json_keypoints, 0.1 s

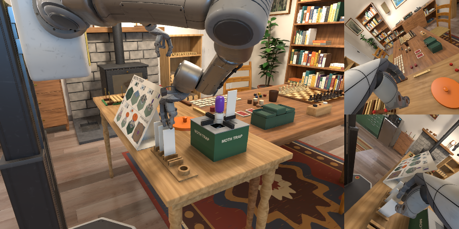R 379 -132 159, 0 1 -100, -6 100 1, 15, tips 16 35 134, 25 66 136, 7 66 135, -11 43 71. L 554 298 382, 0 0 -100, -97 -26 0, 47, tips 13 -19 134, 25 -82 135, 6 -82 135, -11 -44 71. Base. Camera 53 -857 487, 40 85 -34, 90 -43 -2
{"right": {"points": [378.4, -132.7, 279.3, 379.7, -149.0, 159.1, 377.5, -114.0, 159.5], "thumb": [16.0, 35.0, 134.3], "index": [25.4, 66.1, 135.8], "middle": [7.1, 66.3, 135.0], "ring": [-10.8, 43.3, 70.9]}, "left": {"points": [553.8, 297.6, 502.0, 522.0, 289.0, 381.8, 586.7, 306.1, 382.1], "thumb": [13.4, -18.9, 133.7], "index": [25.5, -82.0, 135.4], "middle": [6.4, -82.0, 135.4], "ring": [-10.7, -43.9, 70.8]}, "base": [0.0, 0.0, 0.000]}

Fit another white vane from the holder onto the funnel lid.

{"right": {"points": [377.6, -134.9, 258.6, 379.2, -150.0, 138.3, 376.6, -115.2, 138.9], "thumb": [15.5, 34.5, 133.9], "index": [25.4, 65.4, 135.8], "middle": [7.1, 66.1, 134.9], "ring": [-10.9, 43.3, 71.0]}, "left": {"points": [554.1, 297.3, 502.0, 522.1, 288.7, 381.8, 587.1, 305.9, 382.1], "thumb": [13.2, -18.5, 133.8], "index": [25.6, -82.8, 135.3], "middle": [6.9, -82.5, 135.1], "ring": [-10.7, -43.8, 70.6]}}
